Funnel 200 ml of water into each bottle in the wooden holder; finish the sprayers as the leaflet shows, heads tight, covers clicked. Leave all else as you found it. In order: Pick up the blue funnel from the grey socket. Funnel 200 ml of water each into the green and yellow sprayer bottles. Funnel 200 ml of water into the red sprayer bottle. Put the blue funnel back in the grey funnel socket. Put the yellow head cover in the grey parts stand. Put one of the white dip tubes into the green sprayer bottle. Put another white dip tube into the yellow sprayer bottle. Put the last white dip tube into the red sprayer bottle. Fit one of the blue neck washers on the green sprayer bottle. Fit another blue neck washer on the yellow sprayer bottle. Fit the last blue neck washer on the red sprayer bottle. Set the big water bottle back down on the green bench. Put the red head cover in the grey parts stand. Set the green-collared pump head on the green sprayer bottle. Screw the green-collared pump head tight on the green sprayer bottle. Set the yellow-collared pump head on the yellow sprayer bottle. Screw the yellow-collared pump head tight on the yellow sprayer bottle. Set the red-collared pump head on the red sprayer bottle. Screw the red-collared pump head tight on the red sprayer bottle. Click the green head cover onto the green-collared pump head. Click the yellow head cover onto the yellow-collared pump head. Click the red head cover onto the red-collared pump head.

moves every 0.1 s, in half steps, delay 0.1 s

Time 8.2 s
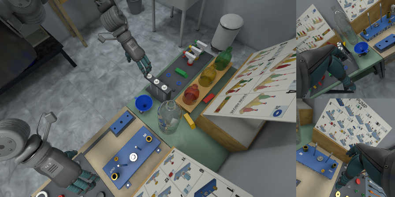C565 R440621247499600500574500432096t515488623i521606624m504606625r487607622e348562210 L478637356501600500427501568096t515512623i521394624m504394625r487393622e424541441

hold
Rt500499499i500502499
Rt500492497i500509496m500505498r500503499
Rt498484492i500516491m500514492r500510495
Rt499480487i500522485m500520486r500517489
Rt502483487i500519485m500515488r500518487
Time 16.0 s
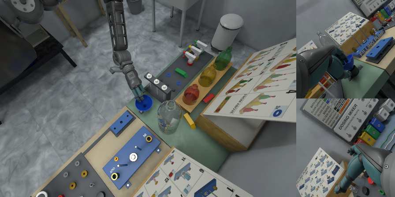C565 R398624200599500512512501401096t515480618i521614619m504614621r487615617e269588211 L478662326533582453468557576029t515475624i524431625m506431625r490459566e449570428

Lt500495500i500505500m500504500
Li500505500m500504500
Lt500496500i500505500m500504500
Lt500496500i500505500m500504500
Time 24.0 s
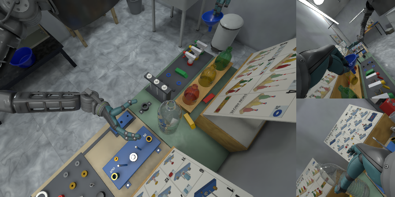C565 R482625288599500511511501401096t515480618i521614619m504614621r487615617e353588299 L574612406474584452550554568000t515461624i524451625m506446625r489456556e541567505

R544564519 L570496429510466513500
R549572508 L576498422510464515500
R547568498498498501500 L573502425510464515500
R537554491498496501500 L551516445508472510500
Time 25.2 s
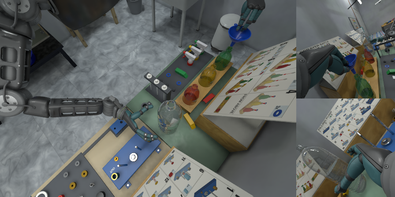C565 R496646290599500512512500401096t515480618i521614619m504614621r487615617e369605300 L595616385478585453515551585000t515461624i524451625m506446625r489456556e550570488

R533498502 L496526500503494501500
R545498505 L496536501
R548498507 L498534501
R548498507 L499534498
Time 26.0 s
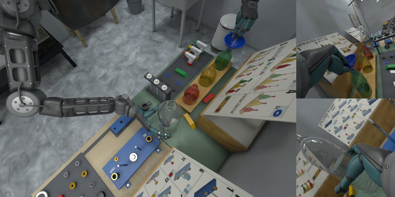C565 R512646292599500512512500401096t515480618i521614619m504614621r487615617e382611301 L594626385479586453513550586000t515461624i524450625m506446625r489456556e550573487

hold
Lt504479492i499503499
hold
Rt500504503i500495503m500494504r500495503
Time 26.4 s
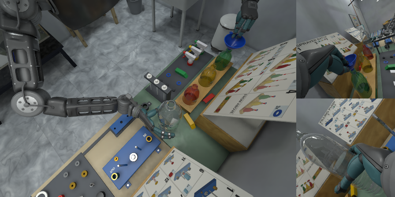C565 R513646292599500512512500401096t515480618i521614619m504614621r487615617e383612301 L594626385479586453513550586000t515460624i524450626m506446625r489456556e550573487

Rt500511506i500490506m500488505r500489505 Li499506498
Rt500512506i500490506m500488504r500489504
Rt500513504i500488504m500488502r500489502
Rt500511501i500491501m500488500r500487501
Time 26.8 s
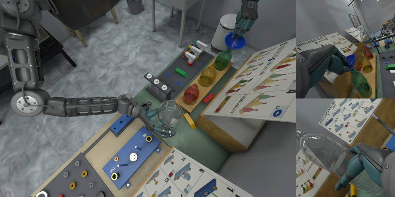C565 R513646292599500512512500401096t515489623i521605624m504603625r487605621e382612301 L594626385479586453513550586000t516460624i525449626m506446625r489456556e550573487

Rt500501500i500503499m500488500r500487500
Rt500506502i500498501m500502500r500496500
Rt500517505i500492502m500501500r500499500
Rt501526505i500485503m500499500r500499500
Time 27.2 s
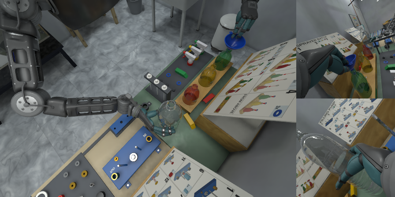C565 R513646292599500512512500401094t515491624i521603625m504597626r487596621e382612301 L594626385479586453513550586000t516460624i525449626m506446625r489456556e550573487

Rt500523503i500487502m500496500r500496501
Rt500521502i499488502m500495500r500494501
Ri499488502
Rt499517501m500496500
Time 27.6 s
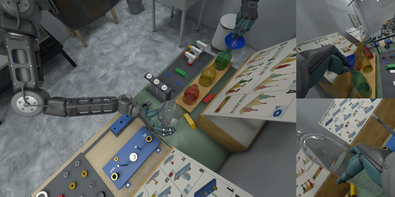C565 R513646292599500512512500401082t516500626i521598626m504596625r487596622e382612301 L594626385479586453513550586000t516460624i525449626m506446625r489456556e550573487

Ri500488502r501495500
hold
R500492500
R498482501i500490501r500494500e496486491
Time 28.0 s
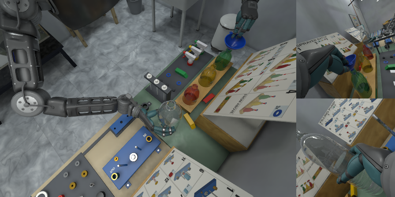C565 R513646292599500512512500401081t515500626i521596626m504595626r488595621e382612301 L594626385479586453513550586000t516460624i525449626m506446625r489456556e550573487

R500464500
R501446497t503517501
R503440497t507517502
R503444497t508516502r501496501
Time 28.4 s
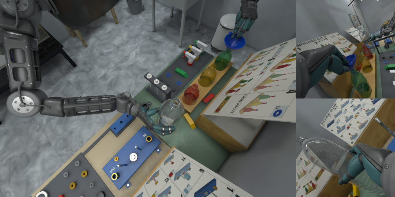C565 R513639292599500512512500401079t510500625i520596626m504594626r487594621e381608299 L594626385479586453513550586000t516460624i525449626m506446625r489456556e550573487

R502462499
R502480499
R502496499
Rt507516502r500495500
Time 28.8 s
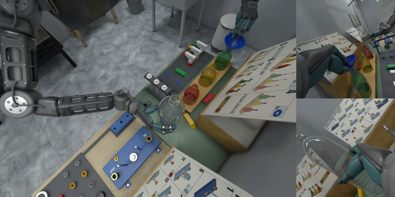C565 R513633292599500512512500401080t512500625i520596626m504594626r487594622e380606298 L594626385479586453513550586000t516460624i525449626m506446625r489456556e550573487

hold
hold
R501496497
hold
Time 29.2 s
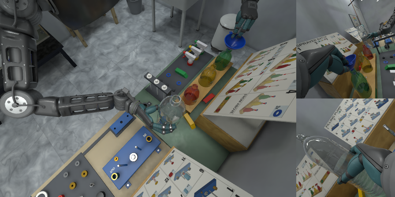C565 R513633292599500512512500401080t514500626i520596626m504594626r487594622e380606298 L594626385479586453513550586000t516460624i525449626m506446625r489456556e550573487

hold
R506474498503498503500
R513446499509494507500
R519414503515490509500
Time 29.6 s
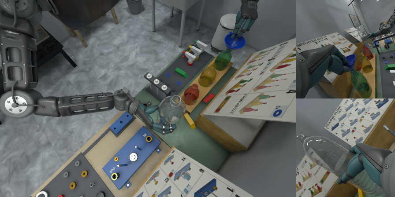C565 R514631292599501513513502401080t514500626i520596626m504594626r487594622e379604297 L594626385479586453513550586000t516460624i525449626m506446625r489456556e550573487

R523398508518488512500e505422464
R525388520520486513500e517394457 Le499492498
R530390531523484514500e525380460
R533402549526482516500e533382469
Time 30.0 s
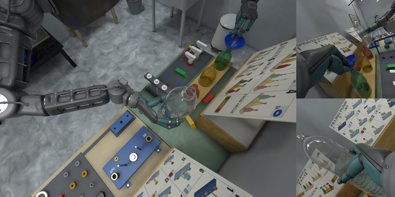C565 R517614294598505521520514403080t514500626i520596626m504594626r487594622e381591291 L594626385479586453513550586000t516460624i525449626m506446625r489456556e550573487

R533416566528480517500e541382479 Li497507497
R534440585529480519500t507515502m499497501e553388487
R534460594529482519500e562396499
R533486603528484517500e571410506
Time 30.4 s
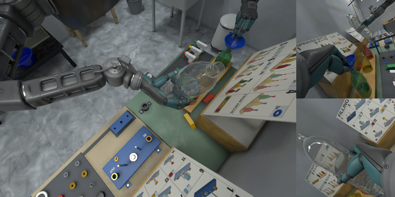C565 R524598311592511537530538413081t514500626i520597626m504595626r487594622e392564286 L594626385479586453513550586000t515460624i524450626m506446625r489456556e550572487

R529502605527484513500e574420513
R527518604525484514500e577438519
R524526602522486513500e572462518
R524528602522488513500e573486520
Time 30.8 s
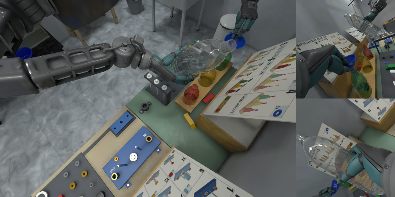C565 R530600333586512549535556425081t515500626i520597625m503595626r487595621e407552289 L594626385479586453513550586000t515460624i523450626m506446625r489456556e550572487

R525532604525486514500e568504518
R525530604525486514500e569514522
R525530604524486512500e571520525
R525530604522488513500e570520528
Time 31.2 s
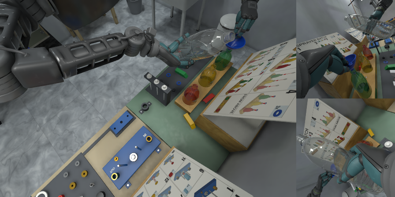C565 R534606355581510558536570439081t515500626i520597625m503596626r487596621e421556293 L594626385479586453513550586000t515460624i523450626m506446625r489456556e550572487

R525532604522488513500e568522531
R523530605524486512500t505514501e565524534
R523532605524486512500e565526539
R523534605523488514500e565534543
